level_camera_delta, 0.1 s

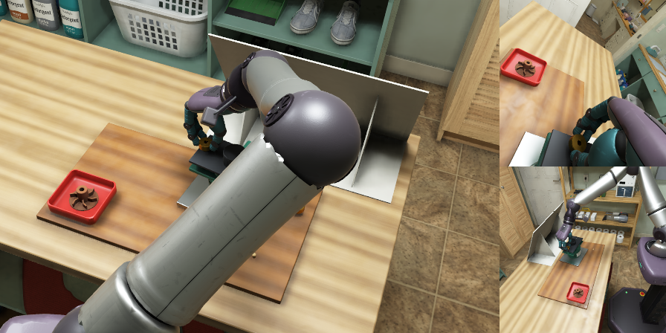R -33 813 811, 1 100 -1, -78 1 63, 17, tips 13 28 124, 24 60 126, 6 60 125, -10 42 56, -22 42 51. Base. Camera 1836, 4 73 68, 100 -6 0

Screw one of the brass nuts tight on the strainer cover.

R500501498501569500485t506525492i498485494m500491496r500500500l501499501 B500500500
